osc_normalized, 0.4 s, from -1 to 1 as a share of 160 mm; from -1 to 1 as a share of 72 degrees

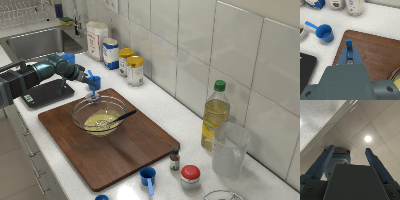R 732 -198 949, -1 0 -100, -3 -100 0, 80. L 328 751 1019, 27 66 -71, 93 -37 1, 11. Camera 835 -404 1748, -18 82 -55, 98 21 -1

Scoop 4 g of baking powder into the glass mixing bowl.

[0.000, 0.000, 0.000, 0.000, 0.000, 0.000, -1.00, -0.039, -0.046, 0.000, 0.000, 0.000, 0.000, 1.00]
